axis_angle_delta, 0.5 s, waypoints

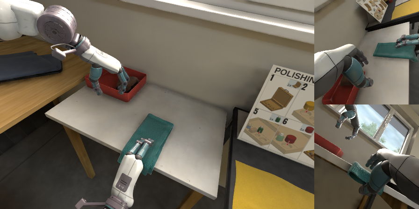R 593 -47 -3, 85 -3 -53, 53 -1 85, 81, tips 21 7 153, 30 108 155, 6 108 154. L 703 160 142, 0 1 -100, -67 74 1, 58, tips 21 -18 154, 30 -97 154, 6 -97 155. Base. Camera 335 -158 514, 70 23 -68, 40 -91 11

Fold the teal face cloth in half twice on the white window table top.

right position: -1.2 0.0 1.6; rotation: -0.02 0.99 0.11 0.9; gripper: 8.1; thumb: 0.0 0.0 0.0; index: 0.0 0.1 0.0; middle: 0.0 0.0 0.0
left position: -0.1 -0.1 0.0; rotation: -0.32 -0.41 -0.86 0.3; gripper: 5.9; thumb: 0.0 0.0 0.0; index: 0.0 -0.1 0.0; middle: 0.0 -0.1 0.0
base: 0.0 0.0 0.0
